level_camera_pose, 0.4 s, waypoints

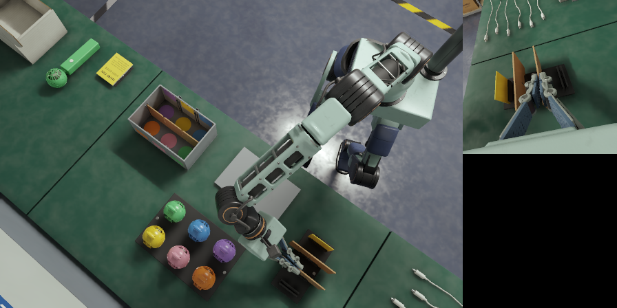R 165 1000 22, 60 66 -45, -61 1 -79, 2. Base. Camera 1083, 0 95 31, 100 0 0
R541750255560566455439501421002 B500500500

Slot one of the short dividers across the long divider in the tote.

R541746255560566455439501421000
